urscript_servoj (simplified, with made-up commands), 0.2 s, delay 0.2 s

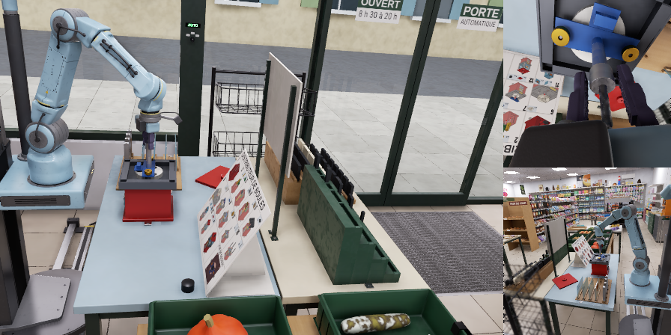R joints 18 13 -13 113 -14 64 105, 420 -198 1055, 0 -1 -100, -43 90 -1, 31. Torso joints 502. Base. Camera 433 -1578 1625, 22 88 -42, 98 -20 9
servoj([0.3060, 0.2188, -0.2261, 1.9697, -0.2520, 1.1211, 1.8396])
rq_move(146)
set_torso([0.502])
set_base([0.000, 0.000, 0.0000])

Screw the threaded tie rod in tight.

servoj([0.3886, 0.2182, -0.0963, 1.9642, -0.2792, 1.1177, 1.0518])
set_base([0.000, 0.000, -0.0002])
